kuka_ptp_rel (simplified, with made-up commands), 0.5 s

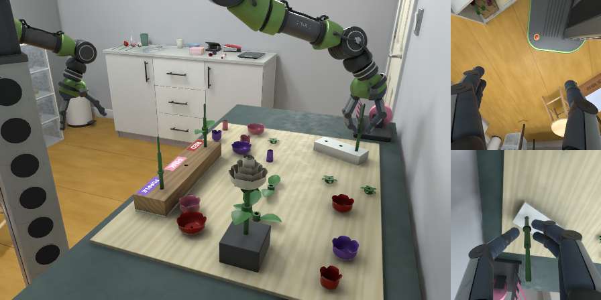R joints 30 41 32 -18 -35 -152, 642 -563 949, 0 0 -100, -70 71 0, 20, tips 0 -19 146, 12 18 147, -12 19 147. L joints -1 -39 108 0 -100 1, 141 220 868, 15 0 -99, -99 0 -15, 126, tips 0 75 145, 12 -74 147, -12 -74 147. Torso joints 831. Base. Camera -239 -1040 1308, 58 70 -42, 77 -64 0

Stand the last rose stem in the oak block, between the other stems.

R: PTP_REL {A1 -0.02, A2 1.34, A3 -3.38, A4 -1.12, A5 1.91, A6 1.33}
R: GRIP(0.0)
R: SET_thumb({thumb_x 0.0, thumb_y 9.8, thumb_z -0.2})
R: SET_index({index_x 0.0, index_y -10.5, index_z 0.0})
R: SET_middle({middle_x 0.0, middle_y -11.0, middle_z 0.0})
